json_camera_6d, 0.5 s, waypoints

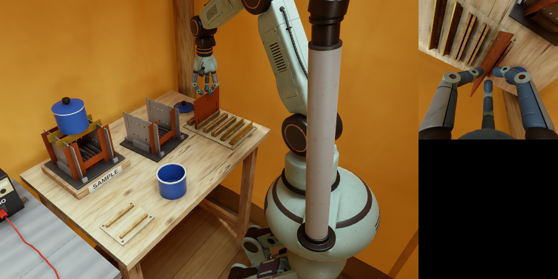R -13 -192 1229, 2 80 59, -80 -34 50, 20, tips 0 -18 147, 15 9 146, -16 9 146. Base. Camera 730, 0 -80 -60
{"arm": {"position": [-0.013, -0.192, 1.229], "rotation": [-0.606, 0.484, -0.632, -0.795, -0.344, 0.499], "gripper": 0.020, "thumb": [0.000, -0.018, 0.147], "index": [0.015, 0.009, 0.146], "middle": [-0.016, 0.009, 0.146]}, "base": [0.000, 0.000, 0.000]}

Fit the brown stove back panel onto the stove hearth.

{"arm": {"position": [-0.013, -0.185, 1.235], "rotation": [-0.604, 0.485, -0.632, -0.796, -0.345, 0.497], "gripper": 0.014, "thumb": [0.000, -0.013, 0.147], "index": [0.011, 0.007, 0.146], "middle": [-0.012, 0.007, 0.146]}, "base": [0.000, -0.001, 0.000]}
